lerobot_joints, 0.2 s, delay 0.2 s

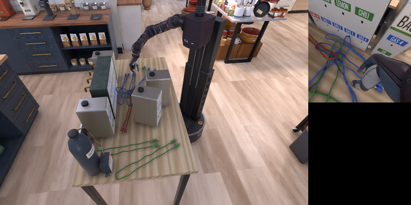R joints 15 62 -29 108 51 -66 77, 445 -282 991, -7 48 -87, 77 -53 -35, 15, tips 13 20 105, 12 58 105, 5 37 62, -8 34 55, -18 33 50. Torso joints 836. Base. Camera 1145 716 1830, -47 -52 -71, -74 68 0
{"j1.pos": 14.8, "j2.pos": 61.7, "j3.pos": -28.6, "j4.pos": 108.3, "j5.pos": 51.0, "j6.pos": -65.6, "j7.pos": 76.7, "grip.pos": 18, "thumb_x.pos": 12.9, "thumb_y.pos": 20.0, "thumb_z.pos": 104.6, "index_x.pos": 12.4, "index_y.pos": 58.1, "index_z.pos": 105.0, "middle_x.pos": 5.4, "middle_y.pos": 36.6, "middle_z.pos": 62.1, "ring_x.pos": -8.4, "ring_y.pos": 33.7, "ring_z.pos": 55.3, "little_x.pos": -18.0, "little_y.pos": 33.0, "little_z.pos": 49.8, "t1.pos": 836.0, "forward.pos": 0.0, "left.pos": 0.0, "turn_left.pos": 0.0}

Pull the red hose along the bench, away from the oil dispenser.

{"j1.pos": 18.6, "j2.pos": 48.6, "j3.pos": -38.5, "j4.pos": 104.2, "j5.pos": 23.9, "j6.pos": -63.1, "j7.pos": 71.8, "grip.pos": 18, "thumb_x.pos": 13.0, "thumb_y.pos": 20.0, "thumb_z.pos": 104.6, "index_x.pos": 12.3, "index_y.pos": 58.3, "index_z.pos": 105.0, "middle_x.pos": 5.4, "middle_y.pos": 36.5, "middle_z.pos": 62.0, "ring_x.pos": -8.5, "ring_y.pos": 33.1, "ring_z.pos": 55.3, "little_x.pos": -17.7, "little_y.pos": 33.1, "little_z.pos": 49.8, "t1.pos": 836.0, "forward.pos": 0.1, "left.pos": -0.2, "turn_left.pos": 0.0}
